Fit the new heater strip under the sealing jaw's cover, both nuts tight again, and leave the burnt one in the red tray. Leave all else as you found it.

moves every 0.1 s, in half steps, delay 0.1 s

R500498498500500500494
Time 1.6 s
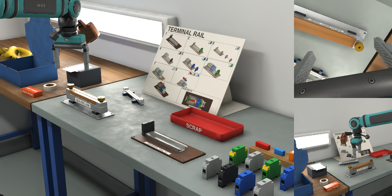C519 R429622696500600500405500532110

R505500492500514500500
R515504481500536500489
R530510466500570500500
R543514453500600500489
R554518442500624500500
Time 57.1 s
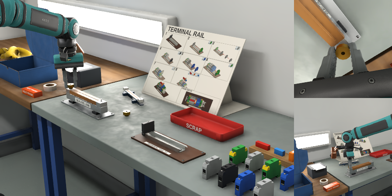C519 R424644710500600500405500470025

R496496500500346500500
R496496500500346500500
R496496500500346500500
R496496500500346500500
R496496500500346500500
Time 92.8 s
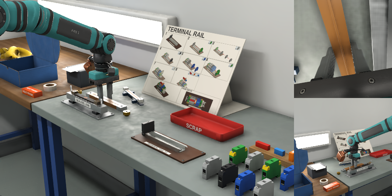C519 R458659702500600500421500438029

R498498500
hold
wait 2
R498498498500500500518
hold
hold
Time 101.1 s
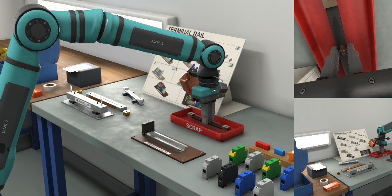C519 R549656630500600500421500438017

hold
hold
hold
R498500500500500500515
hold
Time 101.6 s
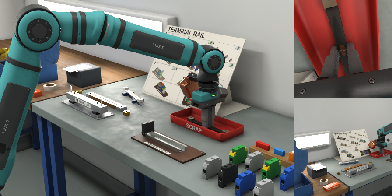C519 R549658630500600500421500438017

hold
hold
R498484500
R498462498
R492430507
R479404517502502500500
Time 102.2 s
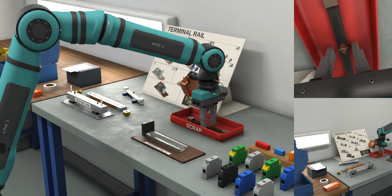C519 R549656630500600500421500438032

R461402543502504500503
R437422573500508500500
R416446596500510500500
R405462609500512500500
R402468613500514500505
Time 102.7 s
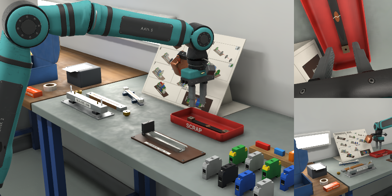C519 R540641641500600500419500441035

R402468613500514500500
R402470615500514500500
R402470615502514500500
R400470615502514500505
R400470613502514500500
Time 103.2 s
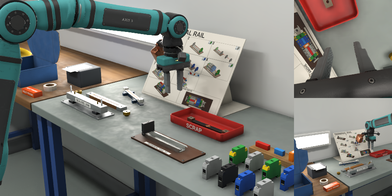C519 R521636664500600500414500449045

R400470613502512500500
R400470613502512500500
R402470613500512502504
R405472611500514502500
R417476598500512502500
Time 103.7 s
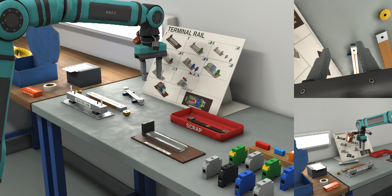C519 R501630686500600500410500457049

R431480579502510500500
R452484553
R472490530
hold
hold
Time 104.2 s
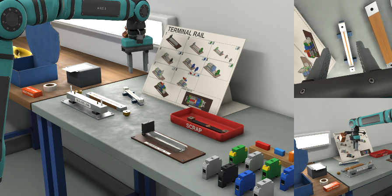C519 R491628699500600500407500462049

hold
hold
R493510511500500500497
R486526525
R479550546500500500495
R472568558500500500491
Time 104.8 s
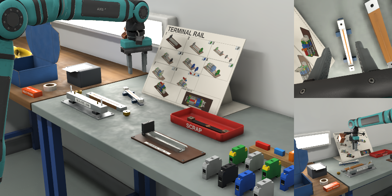C519 R490630701500600500407500462041

R472582562
R472590560
R479590546
R482584531
R489572517
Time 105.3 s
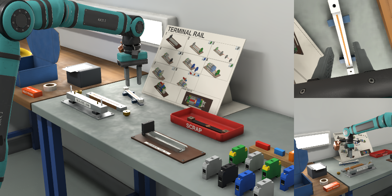C519 R485646712500600500407500462037

R495556508
R496536502
hold
hold
hold
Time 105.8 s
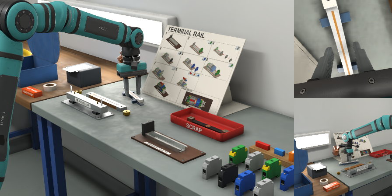C519 R484656714500600500407500462037

R498498498500500500463
hold
hold
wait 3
R498474500
R498448500
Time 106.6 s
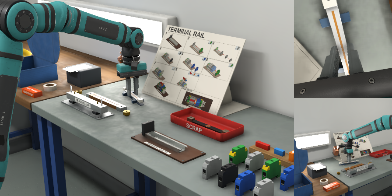C519 R484656714500600500407500462017

R498414500
R492394495500498500500
R467398480500494500500
R437416462500488500500
R404448444500484500500
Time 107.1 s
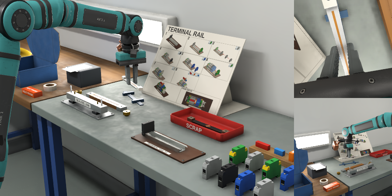C519 R483642714500600500408500461017

R383470434500480500500
R373488427500478500500
R371494425500476500500
R368498423500476500500
R371500425500478500500
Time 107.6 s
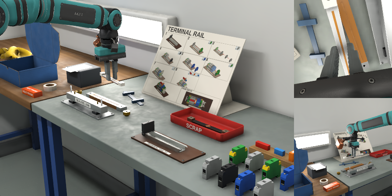C519 R462636701500600500414500450017

R385516434500480500500
R408534446500484502500
R439550464
R467552480
R485538491500498500500
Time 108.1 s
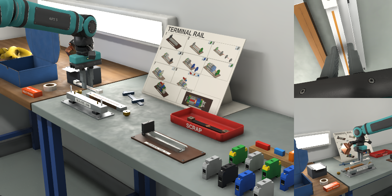C519 R442640689500600500421501439017

hold
hold
R500498498
hold
hold
hold
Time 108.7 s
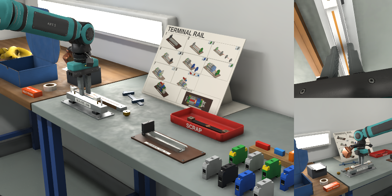C519 R440645688500600500421500438017

hold
R498502498
R498506498
R498510498
R500510500
R500510500
R500510500
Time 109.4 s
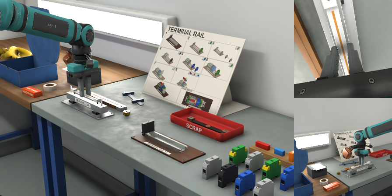C519 R440647688500600500421500438017

R498512498
R498512498
hold
hold
hold
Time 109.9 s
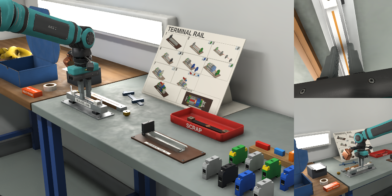C519 R440649688500600501421501438017

R498500498500500500511
hold
hold
R500498498
R500486498
R500464498
